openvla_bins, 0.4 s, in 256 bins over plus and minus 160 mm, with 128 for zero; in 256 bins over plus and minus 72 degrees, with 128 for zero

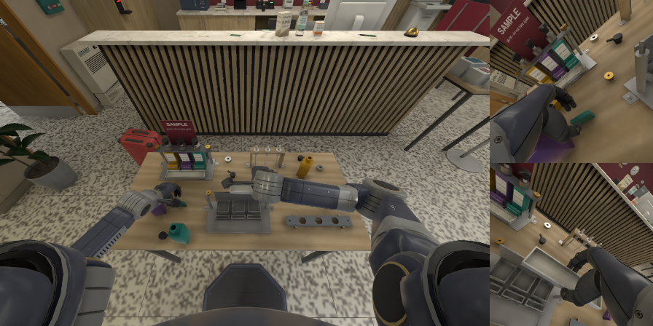R 43 92 616, 0 61 79, 4 -79 61, 37, tips 15 19 124, 23 71 125, 6 72 126, -10 42 56, -22 42 51. L -301 160 712, 0 61 79, -4 79 -61, 32, tips 15 -23 124, 23 -70 125, 6 -70 125, -10 -40 66, -22 -39 60. Base. Head 0 52. Camera 725, 0 -61 -79

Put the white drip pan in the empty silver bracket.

79 188 108 129 126 126 59 128 128 128 128 128 128 128 128 128 128 128 128 128 128 128 128 128 128 128 128 128 86 128 128 128 128 128 128 128 128 128 128 128 128 128 128 128 128 128 128 128 128
